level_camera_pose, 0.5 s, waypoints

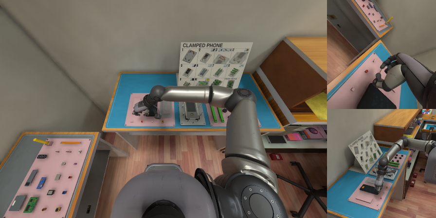R -118 534 280, 0 100 0, -100 0 1, 8, tips 15 25 90, 15 54 92, 5 36 63, -8 34 56. Base. Head 0 59. Camera 604, 0 86 51, 100 0 0
R471633320500600500400500501008t500500500i500500500m500500500r500500500 B500500500 E500500

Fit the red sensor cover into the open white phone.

R467649318500600500400500501008t499500500
